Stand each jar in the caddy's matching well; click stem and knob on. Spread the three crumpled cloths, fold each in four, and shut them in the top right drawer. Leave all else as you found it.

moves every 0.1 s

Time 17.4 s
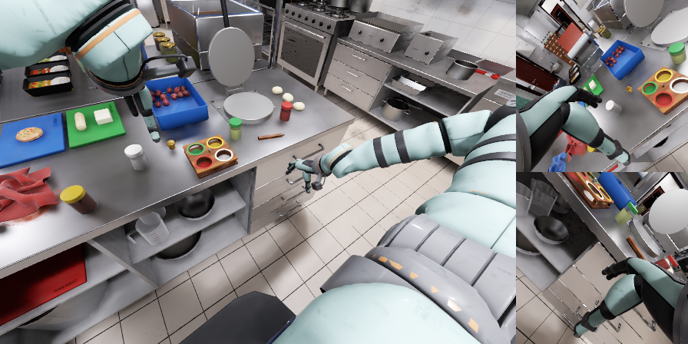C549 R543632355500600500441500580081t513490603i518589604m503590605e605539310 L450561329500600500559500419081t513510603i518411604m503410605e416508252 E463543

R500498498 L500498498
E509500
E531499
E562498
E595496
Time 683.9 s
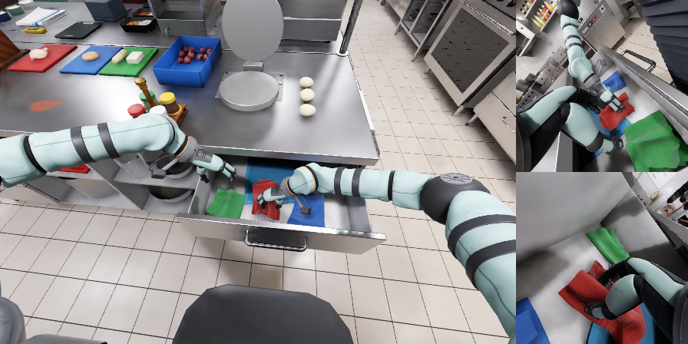C555 R508661324498600500401498512035t513515605i517564605m504563605e584580288 L469619325504600499400504502054t513494604i518427605m503427605e387559287 E506546

hold
Rm500501501
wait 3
Rm500501500
hold
R500500498
hold
R501500498
R501500499m500502501
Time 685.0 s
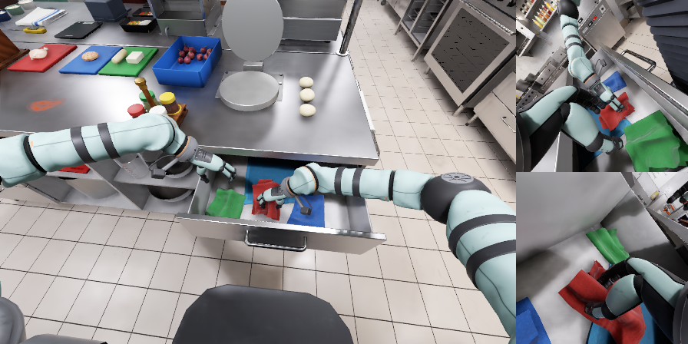C555 R508661324498600500401498512036t512515605i517564605m504563605e584580288 L469619325504600499400504502054t513494604i518427605m503427605e387559287 E506546

hold
hold
Rt500497500i500503500m500504501
R500500499t500491500i500508500m499511501
R499501499t500486500i500514500m499519500
Rt500486500i500513500m499522500
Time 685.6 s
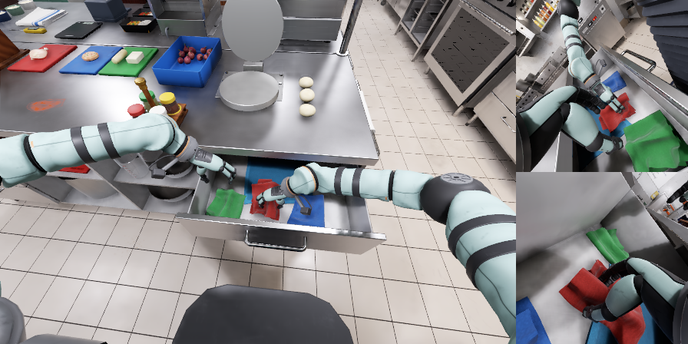C555 R508661324498600500401498512050t512508605i518571605m503570605e584580288 L469619325504600499400504502054t513494604i518427605m503427605e387559287 E506546

R499500498m500520499
Rm500514499
R499499499m501507499
R499499499m501502500
R499500499m501498501
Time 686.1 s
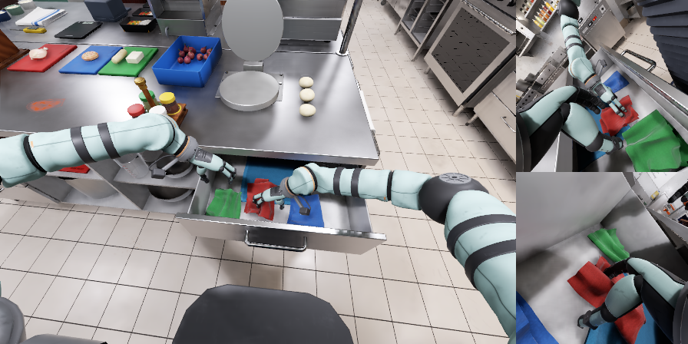C555 R507661324498600500401498512074t512499605i518579605m503590604e583580288 L469619325504600499400504502054t513494604i518427605m503427605e387559287 E506546

Rm500496501
R499500499m500494501
Rm500493501
R500501499m500492501
R500501499m500492501
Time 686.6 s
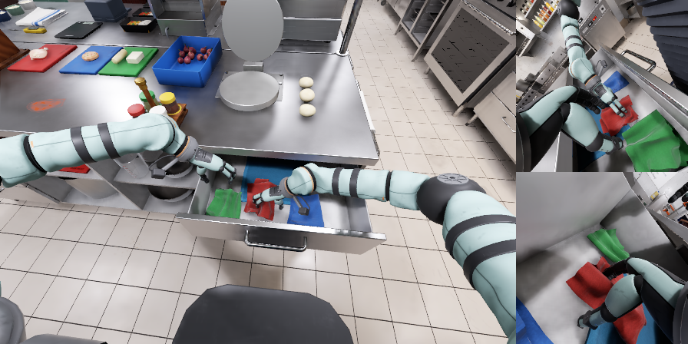C555 R507661324498600500401498512072t512498605i518579605m504586605e583581288 L469619325504600499400504502054t513494604i518427605m503427605e387559287 E506546

R500501499m500492501
R500500499i501501500m500492500
Rm500493500
R501501499m500494500
Rm500496501
Ri499500500
hold
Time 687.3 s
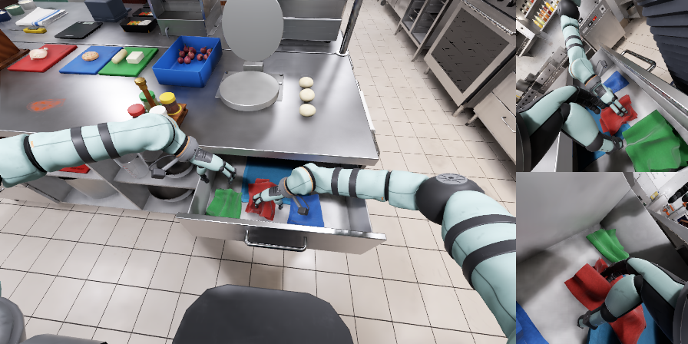C555 R506661324498600501401498512068t512498605i518580605m504578605e582581288 L469619325504600499400504502054t513494604i518427605m503427605e387559287 E506546

hold
R501497499m500498501
R501495499
R501490499m500499501
R501483498m500501500
R503478498m500503500
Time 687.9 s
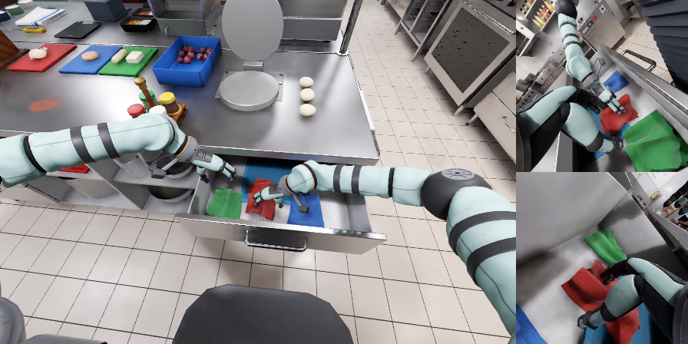C555 R507657324498600500401498512067t512498605i517580605m503577606e584577289 L469619325504600499400504502054t513494604i518427605m503427605e387559287 E506546

R506476498m500503499
R510477498
R514480498
R516482498
R517483498
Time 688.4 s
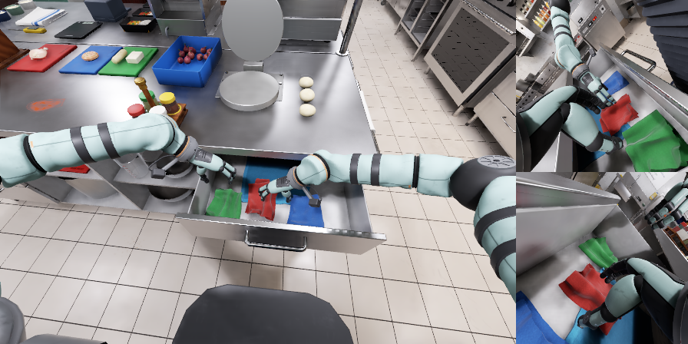C555 R512646324498600501401498512069t512498605i517580605m503580605e591569289 L469619325504600499400504502054t513494604i518427605m503427605e387559287 E506546

R516484498
R513486498
R509490498
R506494498
R503497498
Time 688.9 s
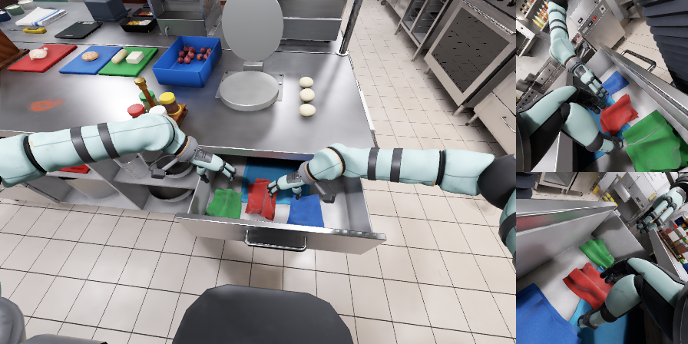C555 R519641323498600500401498512069t512498605i517580605m503580605e597565287 L469619325504600499400504502054t513494604i518427605m503427605e387559287 E506546

R501498499
hold
hold
B499500500
B493500500
B484500500
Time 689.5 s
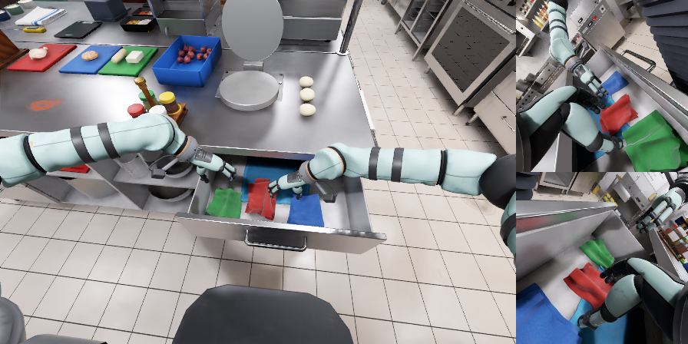C555 R519641323498600500401498512069t512498605i517580605m503580605e597565285 L469619324504600499400504502054t513494604i518427605m503427605e386559286 E506546

B481500500
B487500500
hold
hold
hold
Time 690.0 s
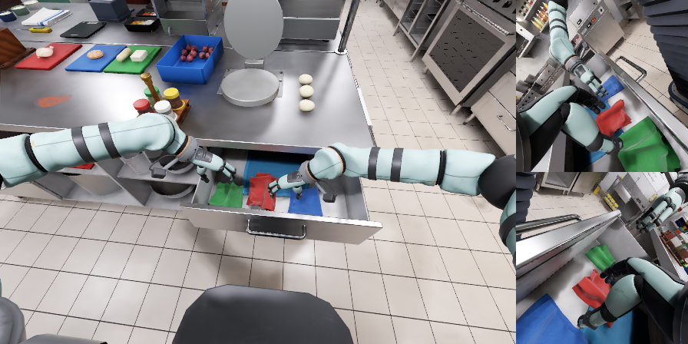C555 R519641324498600500401498512069t512498605i517580605m503580605e597565288 L469619326504600499400504502054t513494604i518427605m503427605e387560289 E506546

hold
hold
hold
hold
hold
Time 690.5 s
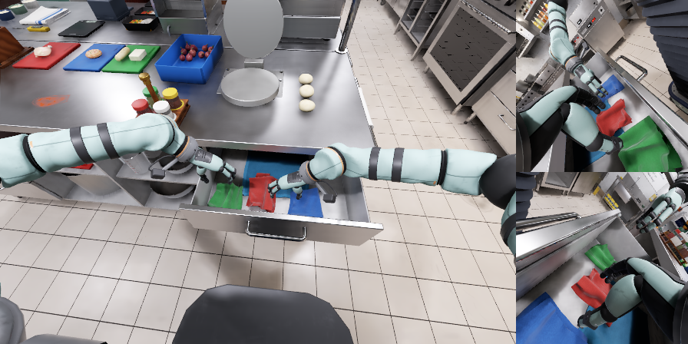C555 R519640324498600501401498512069t512498605i517580605m503580605e597565287 L469619325504600499400504502054t513494604i518427605m503427605e387559287 E506546

hold
R500497498t500501500i500498500m500498500
R500493495t500507500i500493500m500493500
R500489492t500511500i500488500m500488500
R500486489500500499500t500511500i500488500m500488500
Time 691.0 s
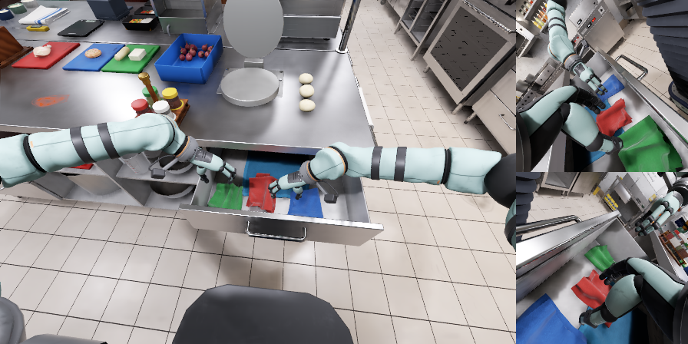C555 R519638322498600500401498512057t512504605i517573605m503573605e598563286 L469619325504600499400504502054t513494604i518427605m503427605e387559287 E506546

R500484487t500509500i500495500m500495500
R500482486t500503500i500496500m500497500
R500484483t500499500i501500500m500499500
R500488481500499499500t501508499i500493499m500496499
R499494480t500501500i500499500m500499500
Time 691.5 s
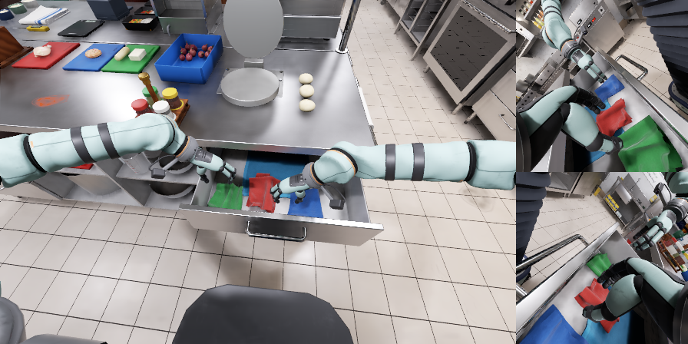C555 R519631314500600501401500511042t513512605i518565605m504566605e602556285 L469619325504600499400504502054t513494604i518427605m503427605e387559287 E506546

R499497482t501510499i500493500m500496500
R499499487t500498500i500502500m500501500
R499500492m500501500
R500499495i500504500
hold
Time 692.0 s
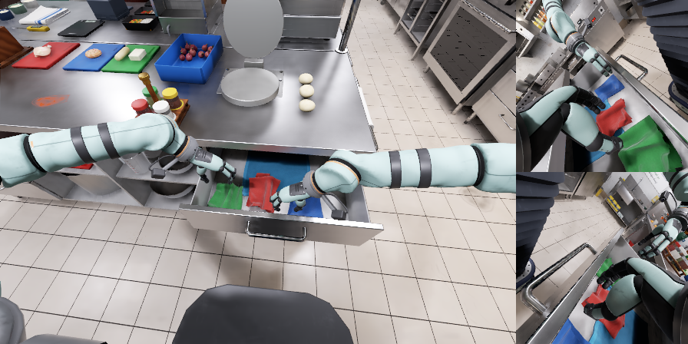C555 R518630308500600500401500511039t513514604i518565605m504565605e603556284 L469619325504600499400504502054t513494604i518427605m503427605e387559287 E506546

hold
R500499499
hold
R500499497
R499499494499500500500
R499499493
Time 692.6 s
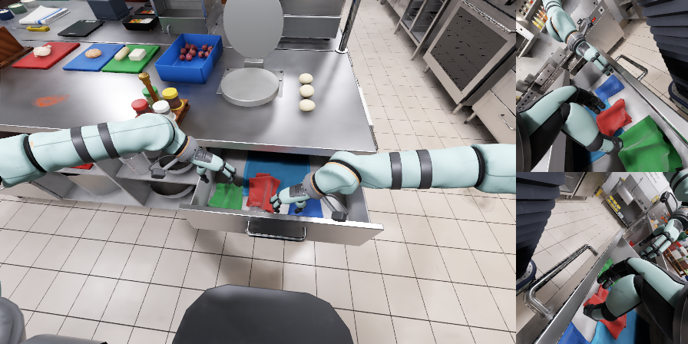C555 R518631307500600500401500511040t513513604i518565605m504565605e603556284 L469619325504600499400504502054t513494604i518427605m503427605e387559287 E506546

R499498493
R500498493
R500499493
R499499491
R499499490
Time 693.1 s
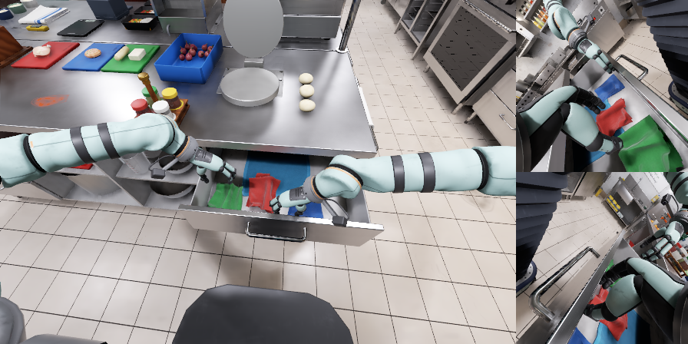C555 R518630304500600500401500512040t513513604i515566605m504565605e604556283 L469619324504600499400504502054t513494604i518427605m503427605e386559286 E506546

R499499489i503500500
R499499488
R498499488i504500500
R498499488
R499499488
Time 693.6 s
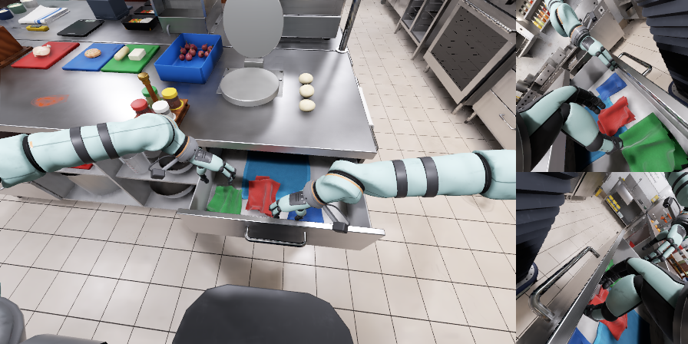C555 R517630301500600500401500512041t512513604i516566605m504565605e605556282 L469619324504600499400504502054t513494604i518427605m503427605e386559286 E506546

R499499488i504500501e503508496
R498499489i504499501e503511496
R499499489e502509497
R499499488i504499500e502508497
R499499488i505499500e502508496
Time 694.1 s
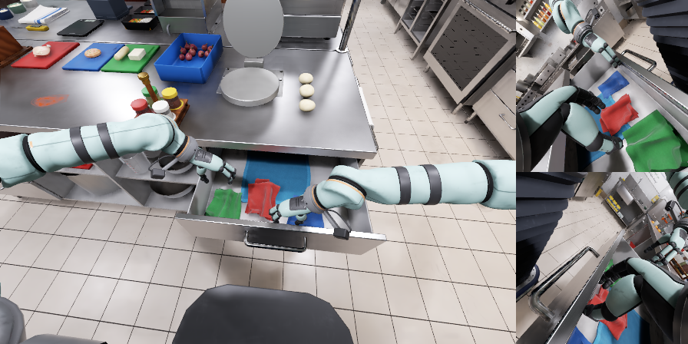C555 R517630298500600500401500512041t513513604i516566606m504565605e607560280 L469619324504600499400504502054t513494604i518427605m503427605e386559286 E506546

R498499489e502509496
R499499489e501508497
R499499488e502508497
R499499488i504499500e502508497
R499499489e501508496
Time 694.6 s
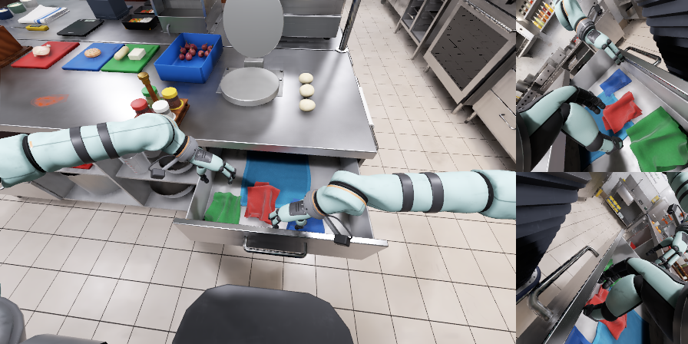C555 R517630295500600500401500512041t513513604i518566606m504565605e608565278 L469619324504600499400504502054t513494604i518427605m503427605e386559286 E506546

R499499489e501508496
R499499489i504498500e501508496
R499499488e501508497
R499499489e501508497
R499499489e501508496
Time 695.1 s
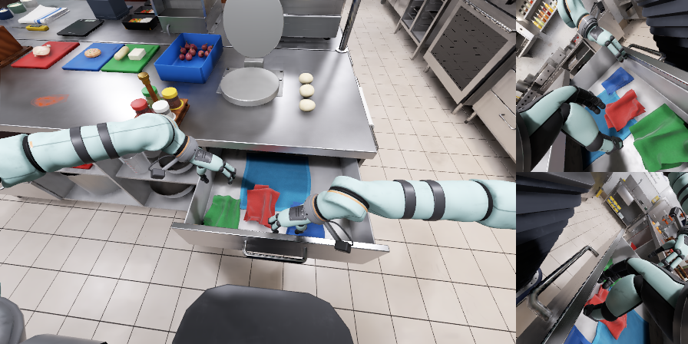C555 R516630292500600500401500512041t513513604i518566606m504565605e609569276 L469619324504600499400504502054t513494604i518427605m503427605e386559286 E506546

R499499488e501508496
R499499488e501508496
R499499488i503498499e501508496
R499499489e500508496
R499499489e500508496
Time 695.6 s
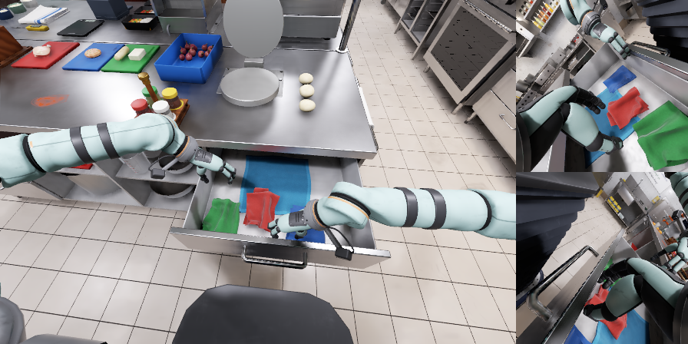C555 R516630289500600500401500512041t513513604i518566605m504565605e610573273 L469619324504600499400504502054t513494604i518427605m503427605e386559286 E506546

R499499489i502498500e501508496
R499499490
hold
hold
hold
R500498498 L502500497t500494500i500504500m500504500
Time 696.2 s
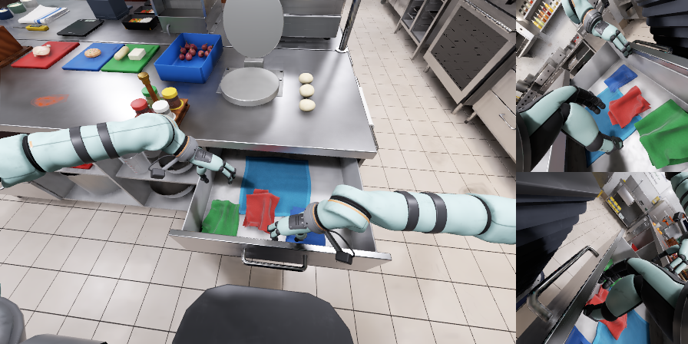C555 R516630287500600500401500512040t513513604i518565605m504565605e610575272 L469619324504600499400504502054t513494604i518427605m503427605e386559286 E506546

R500498502e499504498 L505502495500501500500t500488500i500510500m500510500
R501497509i502499501e498506498 L510505493501502501500t500487500i500512500m500512500
R502497516500499501500 L514508491501502501500t500493500
R501497522i498501500 L517511489500502501500t500496500i500502500m500501500
R501496525500499500500 L518513488500503501500t500501500i500502500m500501500
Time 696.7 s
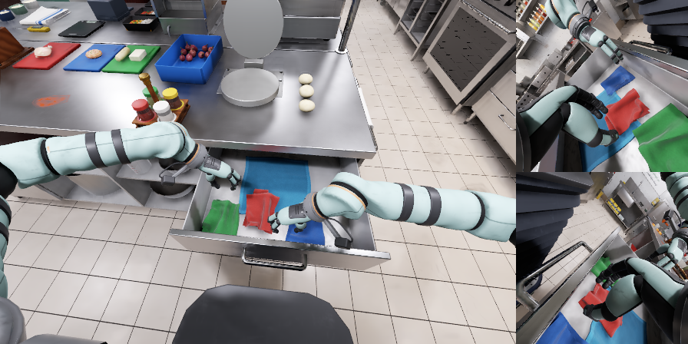C555 R516630293499600499401500511040t513513604i520565606m504565605e609576274 L474623322503600500400503505031t513482604i518439605m503439605e390563290 E506546

R500497526 L519514487501503501500t500497500i500503500m500503500
R500497526 L519513487501503501500t500498500m500501500
R500498525501500500500 L517515487500503501500t501491498i500507498m500503499
R498499525 L515517488500502501500t500501500i500501500m500500501
R497500526 L512520489t500496499i500504499m500502500
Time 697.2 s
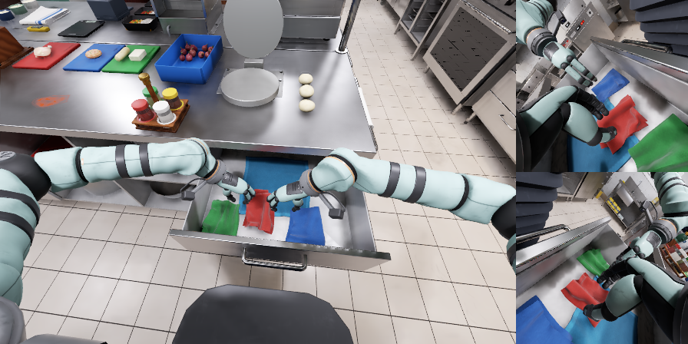C555 R516629309500600499401500510040t513513604i518565605m504565605e604575278 L484633315501600499401501510022t513477603i518445604m503441605e396569293 E506546

R497500526 L510522491501501500500t499502501i500498501
R497501525e487497511 L508523492t500497500i500502500
R497501524 L506523491t500502501i500497501
R495502524 L505523492i500498500
R494505524 L504524494
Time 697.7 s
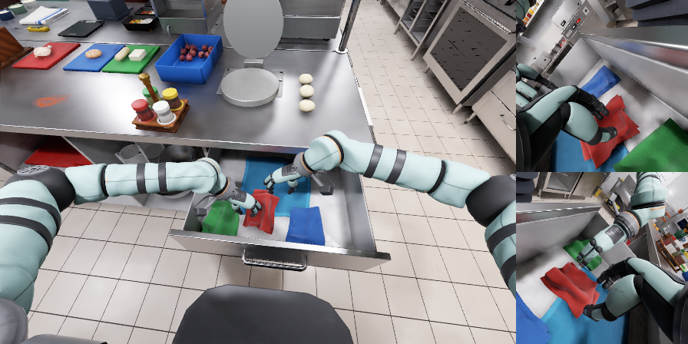C555 R514631324500600499401500510040t513513604i518565605m504565605e597574284 L488646311501600500401501511023t513478604i518443605m503442605e401579292 E506546

R493506521 L503522496t500501500
R493506516 L502519497
R494504510 L501513498
R497502506 L500507499
R499500502
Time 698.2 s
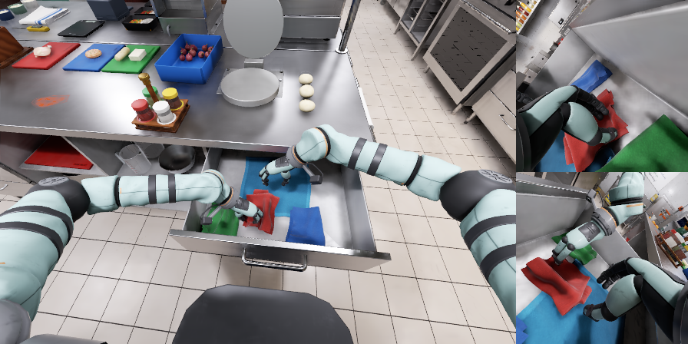C555 R511634332500600499401500510040t513513604i518565605m504565605e589576287 L489656310501600500401501511024t513479604i518442605m503442605e403585290 E506546

hold
hold
hold
L500499499
L500500499
L501501499
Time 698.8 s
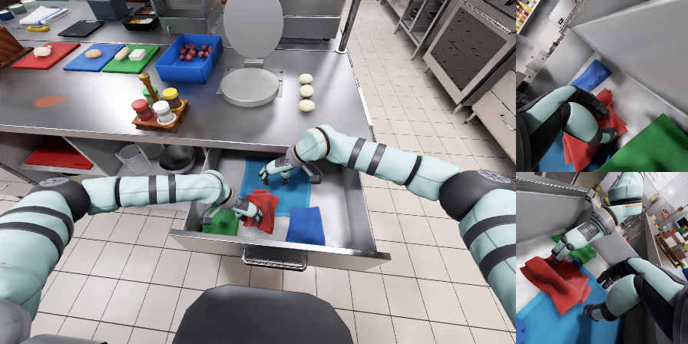C555 R511634332500600500401500510040t513513604i518565605m504565605e589576287 L489657310501600500401501511024t513479604i518442605m503442605e403585290 E506546

L501502499
L500502499
L500502499
L500502499
L501502499
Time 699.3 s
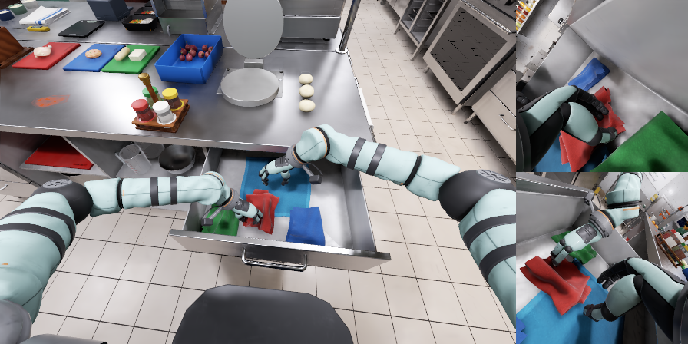C555 R511634332500600500401500510040t513513604i518565605m504565605e589576287 L489659310501600500401501511024t513479604i518442605m503442605e404586290 E506546

L501502499
L500502499
L500501499
L500501499
L500502499
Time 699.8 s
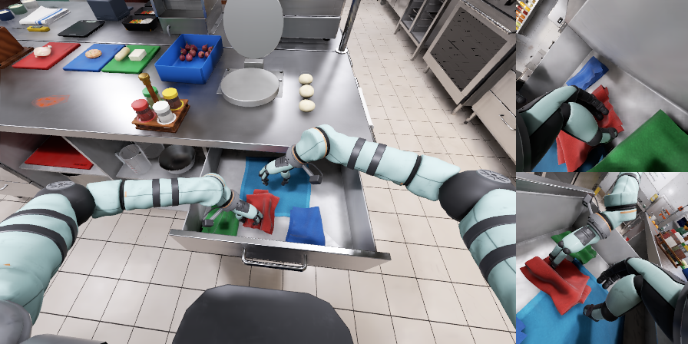C555 R511634332500600500401500510040t513513604i518565605m504565605e589576287 L489660310501600500401501511024t513479604i518442605m503442605e405587290 E506546

L500502499
L500502499
L500502499
L500502499
L500503499
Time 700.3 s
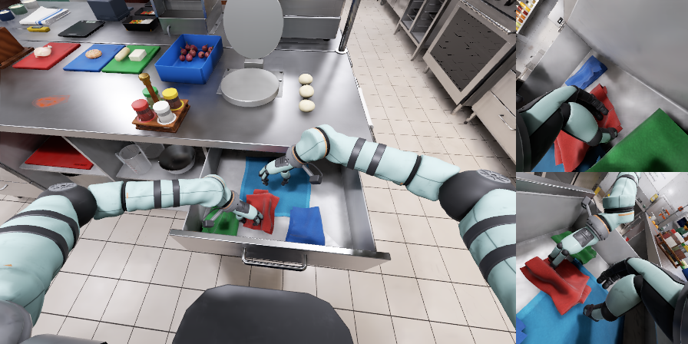C555 R511634332500600500401500510040t513513604i518565605m504565605e589576287 L490661310501600500401501511024t513479604i518443605m503443605e405588289 E506546

L500498499
Li500499501
hold
L500499499
hold
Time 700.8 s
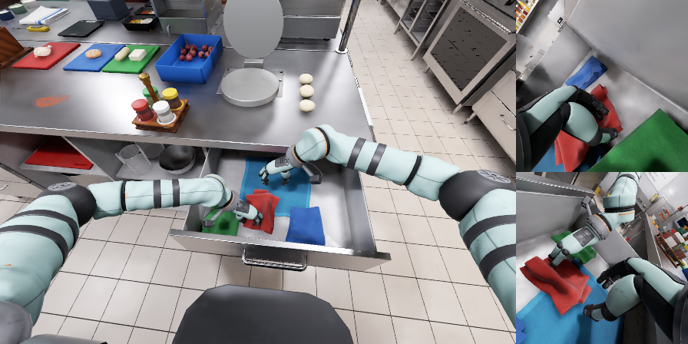C555 R511634332500600500401500510040t513513604i518565605m504565605e589576287 L490661310501600500401501511024t513479604i518443605m503443605e405588289 E506546

hold
hold
L500501499
hold
L500502499
Li501498500
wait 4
Lt500496500i500502500m500504500
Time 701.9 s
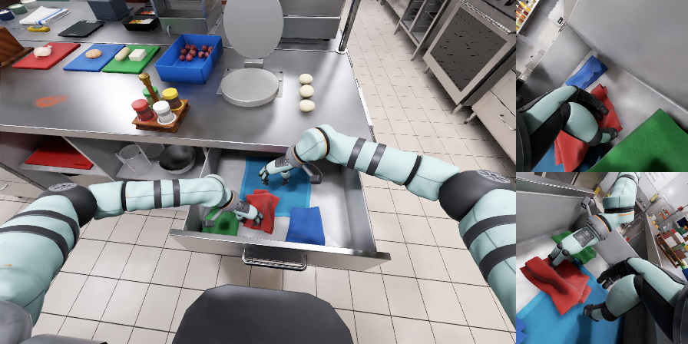C555 R511634332500600500401500510040t513513604i518565605m504565605e589576287 L490661310501600500401501511024t513479604i518443605m503443605e405588290 E506546

Lt500495500i500503500
Lm500504500
Lt500496500i500503500m500504500
L499502499t500496500m500504500
Lt500495500i500503501m500504501
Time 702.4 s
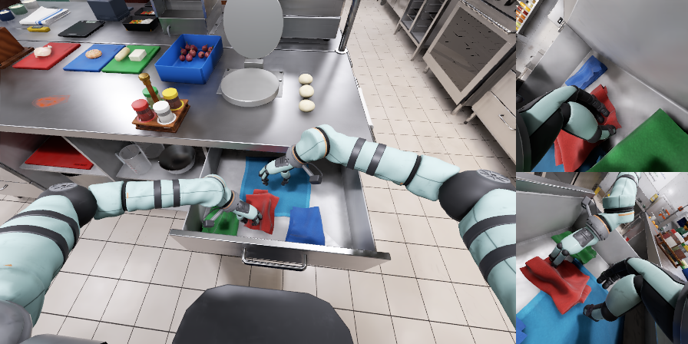C555 R511634332500600500401500510040t513513604i518565605m504565605e589576287 L490661310501600500401501511014t513474605i518447605m503448605e405588290 E506546

Lt500495500m500504500
Lt500495500i500504500m500505500
Lt500494500i500505500m500506500
L499502499t500493500i500506500m500505500
Lt500493499m500505500
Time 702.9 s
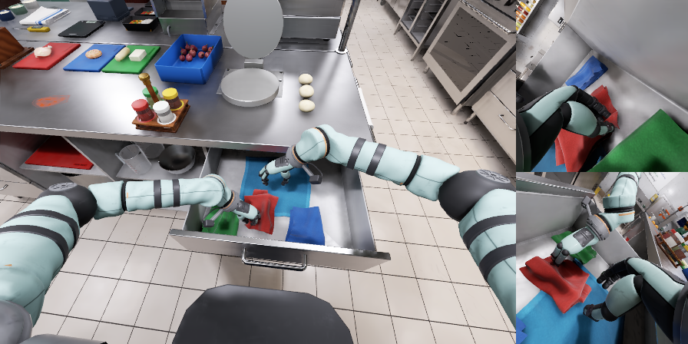C555 R511634332500600500401500510040t513513604i518565605m504565605e589576287 L490661310501600500401501511004t512470605i518451606m503455606e405588290 E506546

Lt501492499i500505500m500506500
Lt501491499i500501500m500506500
Lt501494499i500503499m500502499
Lt501489497i499507498m500504498
Lt502483495i499511497m501507497
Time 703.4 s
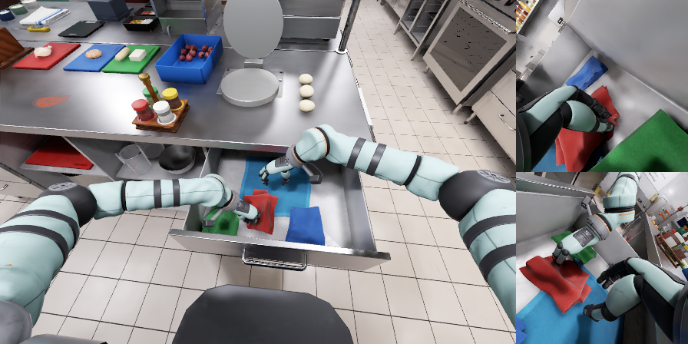C555 R511634332500600500401500510040t513513604i518565605m504565605e589576287 L490661310501600500401501511000t512468606i518454606m503457606e405588290 E506546

L499502499i499512497
Lt502483495
Lt502482495
Li499510496m500507497
hold
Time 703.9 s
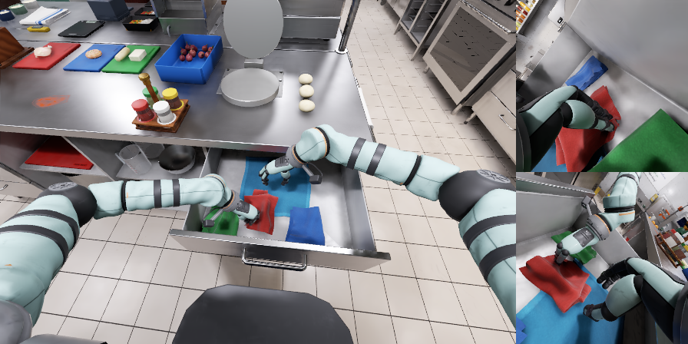C555 R511634332500600500401500510040t513513604i518565605m504565605e589576287 L490661310501600500401501511000t512469606i519457606m503459606e405588290 E506546

Lt502481494m500507497
Lt502480494
hold
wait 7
L500499499t502477493i498510496m501507497
L499499499t503473491i497513495m501508496
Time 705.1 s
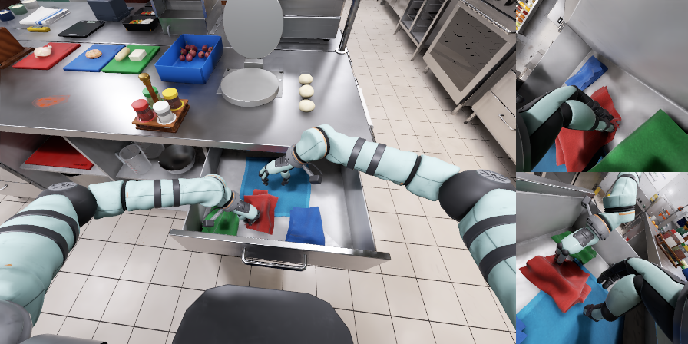C555 R511634332500600500401500510040t513513604i518565605m504565605e589576287 L490661310501600500401501511000t512469606i519458605m503459606e405588290 E506546

L499496499499500500500
L500491499
L502488499t503473491
L502486499
L502486499
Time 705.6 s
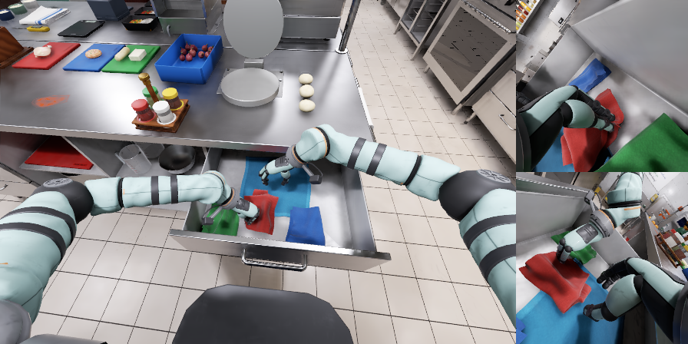C555 R511634332500600500401500510040t513513604i518565605m504565605e589576287 L490657310501600499401501511000t511468606i522461605m502460606e404585291 E506546

L502486498
L502486499
L503486499
L503486499
L503486499
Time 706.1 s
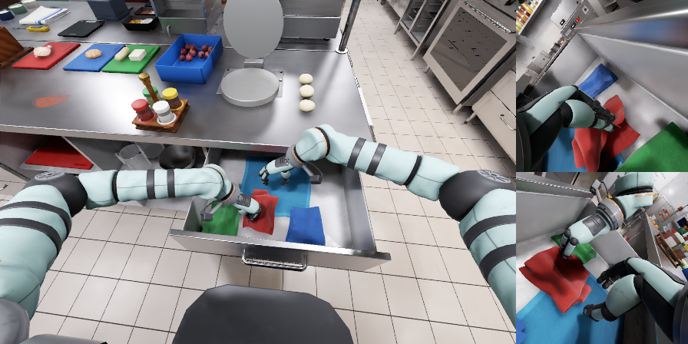C555 R511634332500600500401500510040t513513604i518565605m504565605e589576287 L491650310501600499401501511000t511468606i522461605m502460606e403581292 E506546

L503487499
L504487498
L504487499
L503489499
L502492499
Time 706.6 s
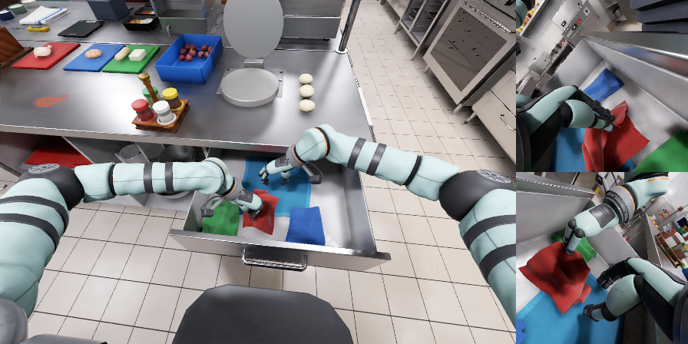C555 R511634332500600500401500510040t513513604i518565605m504565605e589576287 L493644310501600499401501511000t511468606i522461605m502460606e403578294 E506546

L501495499
L500497499500499500500
hold
hold
hold
L500500499
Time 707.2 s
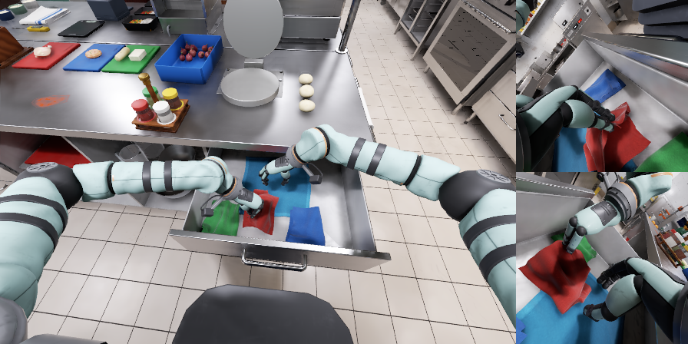C555 R511634332500600500401500510040t513513604i518565605m504565605e589576287 L493642310501600499401501510000t511468606i522461605m502460606e403578294 E506546

L499502499
L498504499
L496507498500501500500
L495509498
L494510499
